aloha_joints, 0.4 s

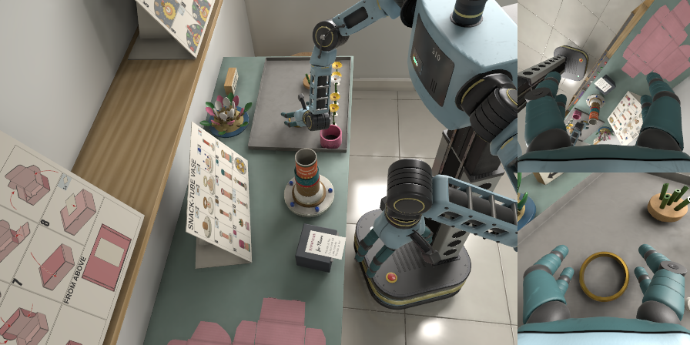R joints 53 27 -133 64 -142 75 74, 381 -418 39, 18 -79 -59, -98 -22 0, 95, tips 18 -56 131, 19 55 131, -19 56 131, -19 -55 131. L joints 118 88 -91 109 -80 115 39, 369 429 544, 0 0 -100, 96 28 0, 112, tips 19 66 131, 19 -66 131, -19 -66 131, -19 66 131. Torso joints 905. Base. Camera 589 760 1362, 0 -58 -81, -97 20 -14
[2.055, 1.534, -1.581, 1.894, -1.393, 2.012, 0.679, 1.00, 0.019, 0.066, 0.131, 0.019, -0.066, 0.131, -0.019, -0.066, 0.131, -0.019, 0.066, 0.131, 0.932, 0.477, -2.314, 1.120, -2.487, 1.311, 1.288, 0.85, 0.018, -0.056, 0.131, 0.019, 0.055, 0.131, -0.019, 0.056, 0.131, -0.019, -0.055, 0.131, 0.905, 0.000, 0.000, 0.000]

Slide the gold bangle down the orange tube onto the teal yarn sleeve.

[2.054, 1.531, -1.581, 1.893, -1.393, 2.011, 0.681, 1.00, 0.019, 0.066, 0.131, 0.019, -0.066, 0.131, -0.019, -0.066, 0.131, -0.019, 0.066, 0.131, 0.895, 0.447, -2.308, 1.050, -2.486, 1.279, 1.281, 0.83, 0.018, -0.053, 0.131, 0.019, 0.052, 0.131, -0.019, 0.053, 0.131, -0.019, -0.052, 0.131, 0.905, 0.000, 0.000, 0.000]
